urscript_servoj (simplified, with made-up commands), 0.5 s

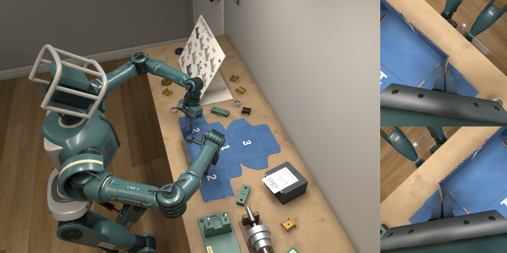R joints 95 36 -95 88 -66 88 -100, 457 -129 49, -26 21 -94, 50 87 5, 2. L joints 94 34 -94 87 -67 88 -99, 458 116 50, -26 -21 -94, -49 87 -6, 2. Torso joints 319. Base. Camera 281 -1058 1203, 11 71 -69, 97 -22 -7
right: servoj([1.6584, 0.6281, -1.6643, 1.5383, -1.1601, 1.5329, -1.7391])
right: rq_move(250)
left: servoj([1.6420, 0.5948, -1.6388, 1.5181, -1.1651, 1.5409, -1.7329])
left: rq_move(250)
set_torso([0.319])
set_base([0.000, 0.000, 0.0000])

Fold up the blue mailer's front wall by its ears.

right: servoj([1.6695, 0.3711, -1.6974, 1.3994, -1.2989, 1.7346, -2.3719])
right: rq_move(254)
left: servoj([1.6489, 0.3479, -1.6668, 1.3888, -1.3127, 1.7336, -2.3679])
left: rq_move(254)
set_torso([0.321])
set_base([0.000, 0.000, -0.0001])
